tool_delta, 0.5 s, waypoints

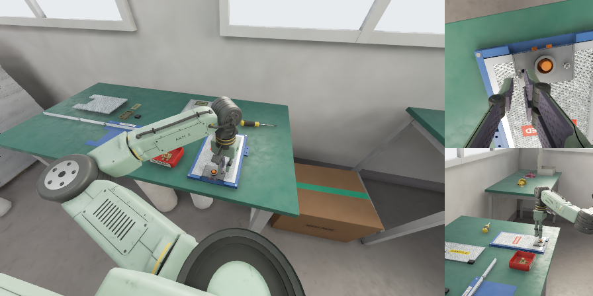R 10 475 344, 0 100 0, -92 0 40, 15. Base. Head 13 47. Camera 530, 0 73 68, 100 0 0

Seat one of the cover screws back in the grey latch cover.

R499500515500500500500 B500500500
